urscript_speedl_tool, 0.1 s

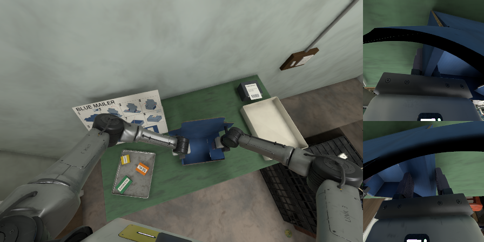R 210 812 165, -18 98 -2, 98 18 12, 49. L -2 856 137, 0 100 0, 99 0 13, 9. Base. Head 13 69. Camera 882, 0 93 36, 100 0 0

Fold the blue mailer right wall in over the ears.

speedl(in_tool([0.002, 0.002, 0.068, -0.45, -0.02, -0.01]), a=5) # right
rq_move(121) # right
speedl(in_tool([0.000, 0.000, 0.000, 0.00, 0.00, 0.00]), a=5) # left
rq_move(235) # left
set_base([0.000, 0.000, 0.00])
set_head([0.00, 0.00])
